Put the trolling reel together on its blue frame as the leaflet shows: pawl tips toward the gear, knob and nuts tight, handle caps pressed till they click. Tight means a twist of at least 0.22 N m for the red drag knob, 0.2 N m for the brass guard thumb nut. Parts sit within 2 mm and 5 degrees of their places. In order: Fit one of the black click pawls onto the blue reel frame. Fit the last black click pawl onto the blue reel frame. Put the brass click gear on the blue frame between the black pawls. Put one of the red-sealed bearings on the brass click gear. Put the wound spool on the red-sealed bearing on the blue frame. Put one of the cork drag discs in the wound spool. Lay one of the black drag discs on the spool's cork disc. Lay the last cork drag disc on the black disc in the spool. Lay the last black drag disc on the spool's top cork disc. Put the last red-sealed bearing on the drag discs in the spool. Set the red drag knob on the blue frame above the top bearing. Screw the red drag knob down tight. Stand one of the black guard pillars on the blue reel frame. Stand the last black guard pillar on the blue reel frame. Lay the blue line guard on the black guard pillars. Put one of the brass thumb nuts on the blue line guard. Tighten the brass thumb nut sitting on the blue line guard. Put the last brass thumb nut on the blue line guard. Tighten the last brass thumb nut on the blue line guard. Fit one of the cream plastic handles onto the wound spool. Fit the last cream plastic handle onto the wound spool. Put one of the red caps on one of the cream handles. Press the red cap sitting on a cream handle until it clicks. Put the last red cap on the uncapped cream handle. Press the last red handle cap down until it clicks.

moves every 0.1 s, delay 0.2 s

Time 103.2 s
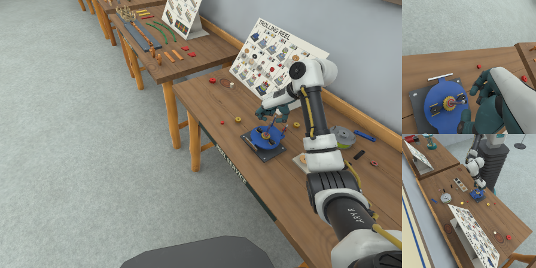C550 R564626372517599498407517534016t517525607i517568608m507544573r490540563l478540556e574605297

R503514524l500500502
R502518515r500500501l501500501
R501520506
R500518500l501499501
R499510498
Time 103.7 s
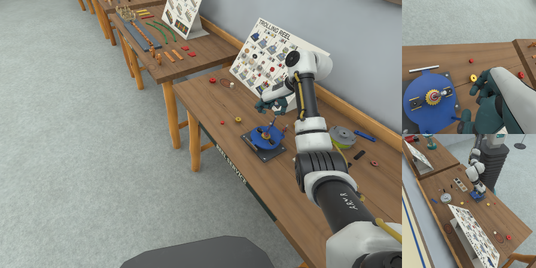C550 R565631382517599497407517534016t517525606i517568608m507544574r490540566l478540558e568600303

hold
hold
R499499499i500501500
Rt500498504i500504505m499500504
Rt501488514i500516515m498505523
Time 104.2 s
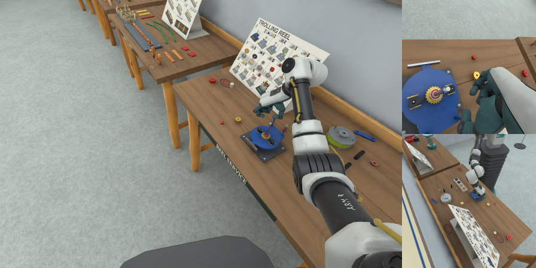C550 R566636382517598497407517534016t517525606i517568608m507544574r490540566l479539559e567602303

Rt500476517i502528516m498528544
Rt498471512i505529509m501551543
Rt499477503i503514502m502551525
Rt498488499i504507499m501535506
Rt499494498i503503499m500517500
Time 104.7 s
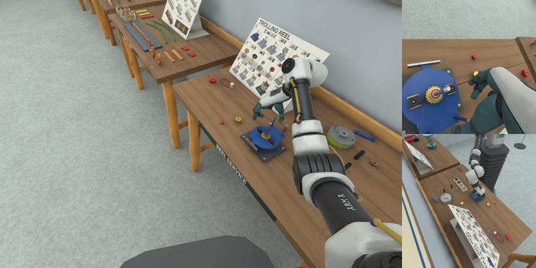C550 R566636382517598497407517534087t516494625i521603625m506590625r490540566l479539559e567602303

Rt499497499
hold
hold
R503489498500503500500t500513501i500493500m500492500
R508480498500506500500t500517501i500489500m500488500
R520475497501511501500t500515501i500490500m500488500
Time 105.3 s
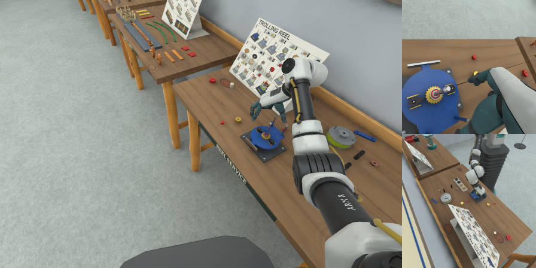C550 R566636382517598497407517534096t515489623i524603625m506606625r490540566l479539559e567602303

R531477495501516502500t500513500i500490500m500488500
R537480494501519502500t500507500i500489500m500488500
R536485494500519502500t500503500i500501500m501500500
R535488495501520502500t500507500i500500499m500499500r500500499l500500499
R533491495501520502500t500502500i500497500m500495500r500500501l500500501
